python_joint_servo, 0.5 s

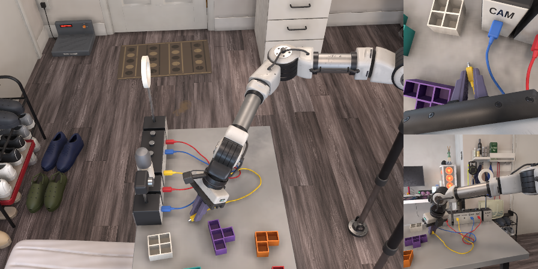R joints 7 86 -100 83 -111 55 -141, 795 403 824, 35 35 -87, 70 -71 -1, 12. Torso joints 629. Camera 615 1029 1823, 16 -68 -72, -98 -20 -4
arm.servo_j([0.130, 1.509, -1.738, 1.457, -1.933, 0.967, -2.458])
arm.gripper.move(0.012)
torso.move(0.629)

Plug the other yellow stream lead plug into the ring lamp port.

arm.servo_j([0.240, 1.609, -1.674, 1.551, -1.914, 1.102, -2.290])
arm.gripper.move(0.000)
